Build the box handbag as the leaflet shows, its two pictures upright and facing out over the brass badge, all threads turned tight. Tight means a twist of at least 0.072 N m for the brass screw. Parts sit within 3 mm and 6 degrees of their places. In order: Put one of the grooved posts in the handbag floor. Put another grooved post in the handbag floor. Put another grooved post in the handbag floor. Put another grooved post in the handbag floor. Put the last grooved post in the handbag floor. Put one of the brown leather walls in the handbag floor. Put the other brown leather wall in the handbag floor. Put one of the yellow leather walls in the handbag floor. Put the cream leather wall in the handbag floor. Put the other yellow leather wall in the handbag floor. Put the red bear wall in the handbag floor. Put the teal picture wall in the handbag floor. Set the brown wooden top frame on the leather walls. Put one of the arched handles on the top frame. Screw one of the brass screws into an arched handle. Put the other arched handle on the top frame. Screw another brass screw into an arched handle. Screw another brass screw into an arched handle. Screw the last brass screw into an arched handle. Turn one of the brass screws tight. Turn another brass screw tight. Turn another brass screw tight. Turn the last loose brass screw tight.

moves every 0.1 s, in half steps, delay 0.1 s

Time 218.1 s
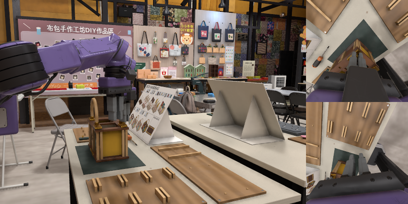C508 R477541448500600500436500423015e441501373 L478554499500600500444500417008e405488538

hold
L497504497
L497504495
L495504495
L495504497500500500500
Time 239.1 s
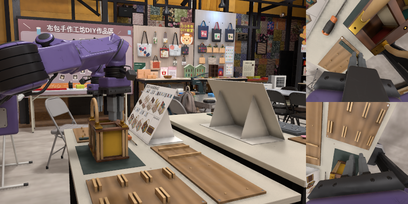C508 R477542448500600500436500423015e441501373 L441549548500600500444500417008e369469584

L521390400e519454434
L522398394500500500500e524456428
L524412385e532464420
L526428377e539470414
L528452368e546482409
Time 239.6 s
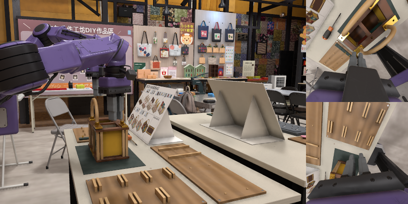C508 R477542448500600500436500423015e441501373 L446529527500600500444500417008e375461569

L528474362e551492405
L528500362e556504406
L528520368
L526548387
L521572407
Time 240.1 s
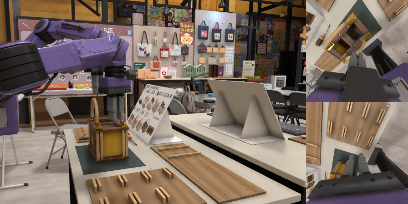C508 R477542448500600500436500423015e441501373 L451529501500600500444500417008e385461550

L516596430
L511608450
L507602470e537538481
L505590485
L503566495
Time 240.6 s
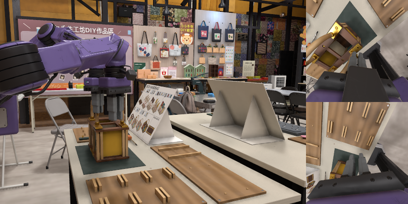C508 R477542448500600500436500423015e441501373 L454547490500600500444500417008e393468543

L500544500
L500524500
hold
hold
hold
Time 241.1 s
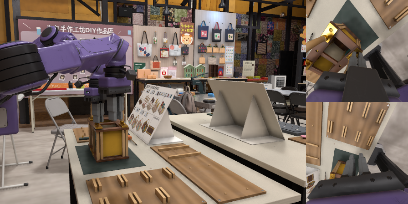C508 R477542448500600500436500423015e441501373 L454553490500600500444500417008e395470542

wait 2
L502504500
L504508499
L504512499
L502514500
L500500500
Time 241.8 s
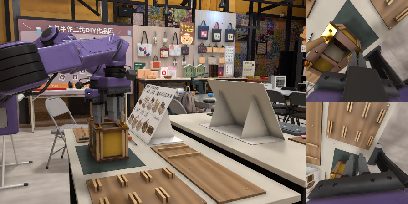C508 R477541448500600500436500423015e441501373 L454554490500600500444500417008e395470542

hold
hold
hold
hold
hold
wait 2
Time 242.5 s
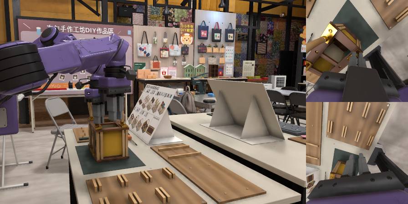C508 R477542448500600500436500423015e441501373 L454554490500600500444500417008e395470542

L500502500
L500504500
hold
L500506500
hold
L500504500
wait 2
L500502498
L498502500
L499504502
L501504504
L502502501
hold
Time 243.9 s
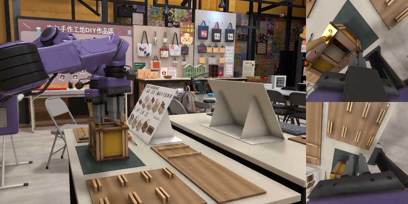C508 R477542448500600500436500423015e441501373 L454554490500600500444500417008e395470542

L502504501
hold
L504504499
L501504498
L501502498
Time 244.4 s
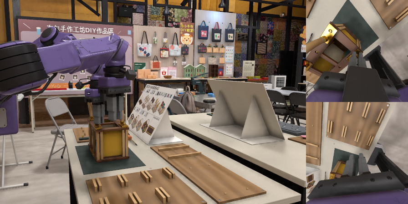C508 R477541448500600500436500423015e441501373 L454554490500600500444500417008e395470542

hold
L500504498
L497504497
L496502499
L494502501
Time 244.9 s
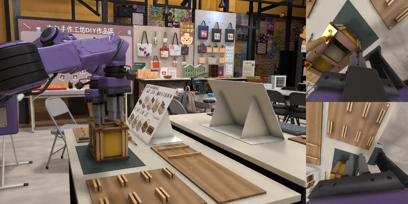C508 R477542448500600500436500423015e441501373 L454554489501600500444500417008e395470541

hold
L500502502
hold
L502504500
L502504500
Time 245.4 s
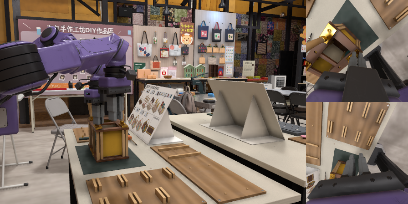C508 R477542448500600500436500423015e441501373 L454555489500600500444500417008e395470542

L500504500
L500504500
L500504500
L500504500
L500504500
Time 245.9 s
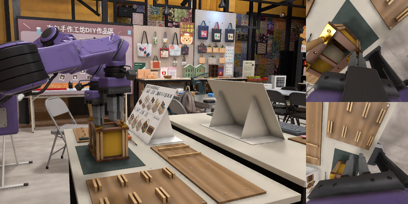C508 R477542448500600500436500423015e441501373 L454556489500600500444500417008e395471541

L500504500
L500504500
L500506500
hold
hold
hold
L500504500
hold
hold
L500500500
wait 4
L500494500
L500490500
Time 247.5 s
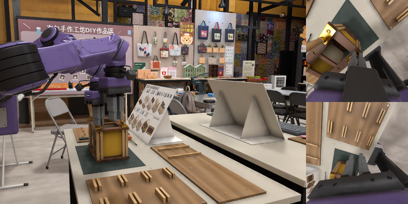C508 R477542448500600500436500423015e441501373 L454556489500600500444500417008e395471541

L500486500
L500486500
L500490500
hold
hold
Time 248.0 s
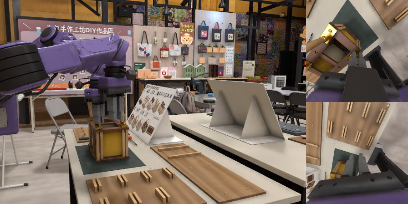C508 R477542448500600500436500423015e441501373 L454553489500600500444500417008e395470541

L500498500
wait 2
L500502502
L502506501
L503510503
L502514501
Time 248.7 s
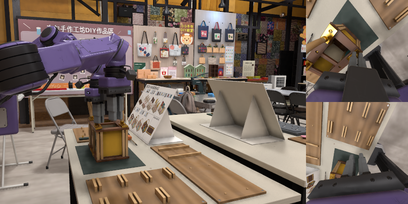C508 R477542448500600500436500423015e441501373 L455554489500600500444500417008e395470541

L500516502
L500500500
hold
hold
hold
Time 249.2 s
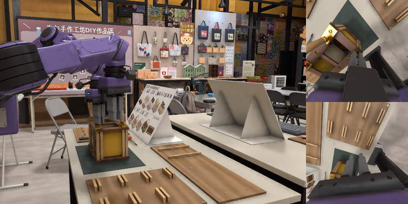C508 R477542448500600500436500423015e441501373 L455554489500600500444500417008e395470541

hold
hold
L500498502
L500494502
hold
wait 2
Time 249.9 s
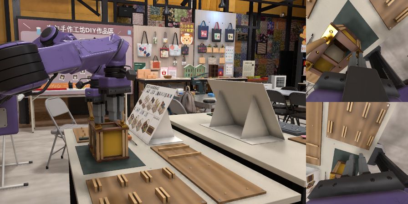C508 R477542448500600500436500423015e441501373 L455553490500600500444500417008e395470541

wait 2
L500502498
L500506498
L500510498
L500514498
L500514500
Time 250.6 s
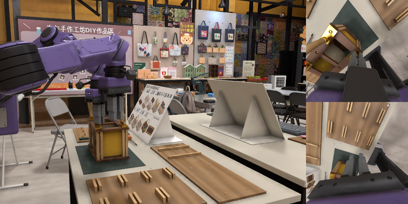C508 R477541448500600500436500423015e441501373 L455554489500600500444500417008e395470541

L500500500
hold
hold
hold
hold
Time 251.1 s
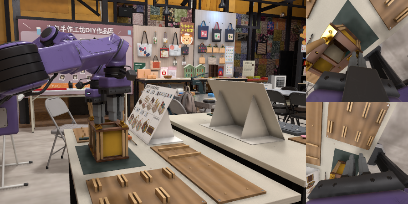C508 R477542448500600500436500423015e441501373 L455554489500600500444500417008e395470541

hold
hold
L498502500
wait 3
L500504500
hold
L500502500
L498502500
hold
L498504500
L500504502
L501504504
L501502504
L502502501
L504504499
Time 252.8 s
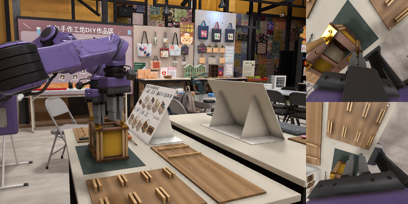C508 R477542448500600500436500423015e441501373 L455554489500600499444500417008e395470541

hold
L502502500
L500504498
L499504496
L497504495
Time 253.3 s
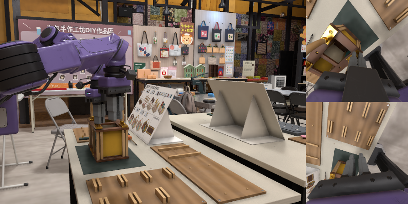C508 R477542448500600500436500423015e441501373 L455554489500600500444500417008e395470541

hold
L496502499
hold
L496502501
L497504503
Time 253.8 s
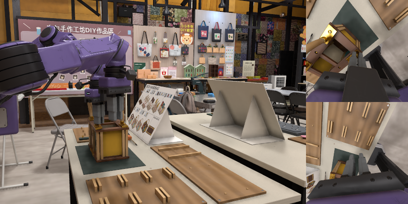C508 R477542448500600500436500423015e441501373 L455554489500600500444500417008e395470541

L498502507
L500500502
L502500500
L501502498
L501504498
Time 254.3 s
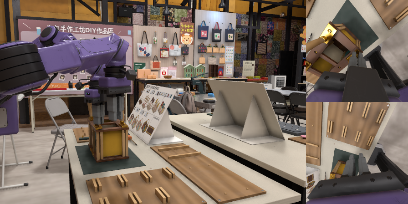C508 R477542448500600500436500423015e441501373 L454555489500600500444500417008e395470541

L500504500
L500506500
hold
L500506500
hold
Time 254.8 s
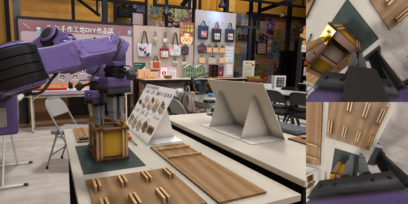C508 R477542448500600500436500423015e441501373 L454555489500600500444500417008e395470540

L500504500
L500504500
L500506500
hold
L500508500
L500506500
L500504500
hold
hold
L500500500
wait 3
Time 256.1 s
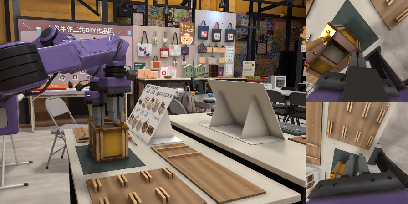C508 R477542448500600500436500423015e441501373 L454556489500600500444500417008e395470540

hold
L500494500
L500490500
L500486500
L500486500
hold
L500494500
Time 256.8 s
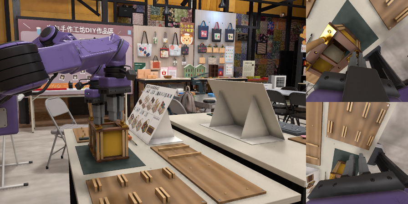C508 R477542448500600500436500423015e441501373 L454554489500600500444500417008e395469540

hold
hold
hold
hold
hold
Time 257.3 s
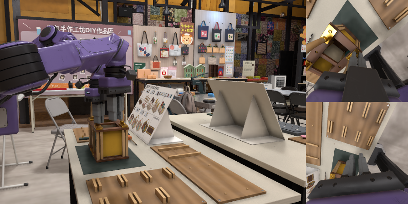C508 R477542448500600500436500423015e441501373 L455553489500600500444500417008e395469540

L500504502
L502508501
L502512501
L500514502
L500516502
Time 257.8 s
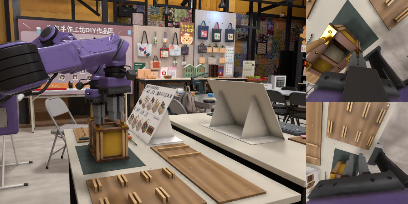C508 R477542448500600500436500423015e441501373 L455555489500600500444500417008e395470540

L498516500
L500516500
L500512500
L500508500
hold
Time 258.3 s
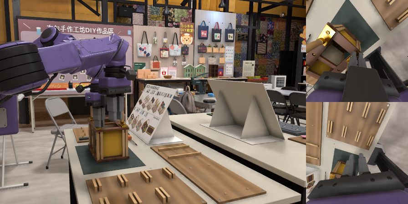C508 R477542448500600500436500423015e441501373 L455558489500600500444500417008e396471540

hold
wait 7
L500498500500506500500
L500498500500544500500
L500498500500588500500
L500498500500624500500
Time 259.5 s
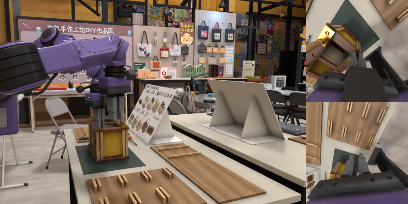C508 R477542448500600500436500423015e441501373 L455558489500600500436500423008e396472542

L500498500500638500500e521544546
L500498502500644498500
L502498501500638498510
L502498501500602498507
hold
